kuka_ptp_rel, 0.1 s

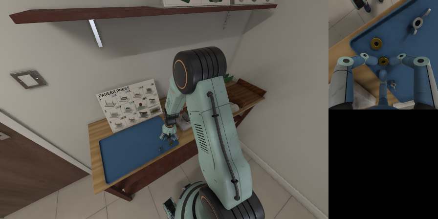R joints 9 29 124 5 20 -44, 377 -63 18, 0 1 -100, 86 50 0, 29, tips 0 -23 133, 19 11 133, -20 11 132. Torso joints 280. Base. Camera 42 169 712, 61 -35 -71, -50 -86 0

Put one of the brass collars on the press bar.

PTP_REL {A1 -0.01, A2 0.58, A3 -0.02, A4 0.16, A5 -0.58, A6 -0.16}
GRIP(28.5)
